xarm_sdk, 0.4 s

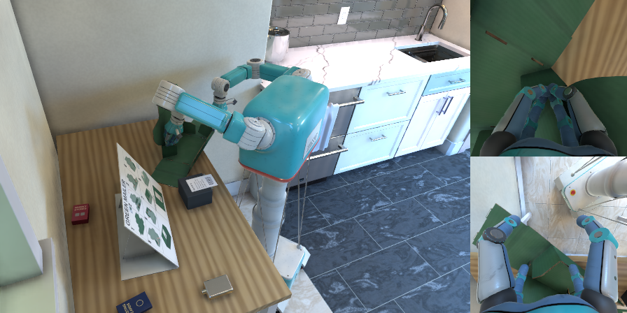R 386 -92 887, 1 1 -100, -19 98 0, 110, tips 0 -62 123, 61 0 124, 0 61 123, -61 0 123. L 486 190 884, 25 19 -95, -9 98 18, 2, tips 0 8 125, 3 0 121, 0 -8 124, -5 0 126. Base. Camera -376 1232 1870, 35 -71 -62, -87 -49 7
right.set_servo_cartesian([386.1, -92.0, 887.0, 179.8, 0.6, -168.9])
right.set_gripper_position(739)
right.move_thumb(0.0, -61.7, 123.2)
right.move_index(61.4, 0.0, 123.5)
right.move_middle(0.0, 61.4, 123.1)
right.move_ring(-61.5, 0.0, 122.9)
left.set_servo_cartesian([485.7, 189.8, 884.2, 169.4, 15.2, -177.8])
left.set_gripper_position(16)
left.move_thumb(0.0, 7.8, 124.5)
left.move_index(2.6, 0.0, 120.5)
left.move_middle(0.0, -8.0, 124.4)
left.move_ring(-5.4, 0.0, 125.6)
base.move(0.0, 0.0, 0.0)

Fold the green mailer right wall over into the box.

right.set_servo_cartesian([376.7, -124.3, 874.1, 182.2, 12.6, -162.4])
right.move_thumb(0.0, -61.4, 123.1)
right.move_index(61.7, 0.0, 123.4)
right.move_middle(0.0, 61.4, 123.6)
right.move_ring(-62.0, 0.0, 123.6)
left.set_servo_cartesian([486.0, 194.1, 872.1, 169.0, 14.4, -177.7])
left.set_gripper_position(0)
left.move_thumb(0.0, -0.9, 119.6)
left.move_index(-3.0, 0.0, 118.8)
left.move_middle(0.0, 4.0, 118.6)
left.move_ring(7.5, 0.0, 118.8)
base.move(0.3, 0.0, 0.0)
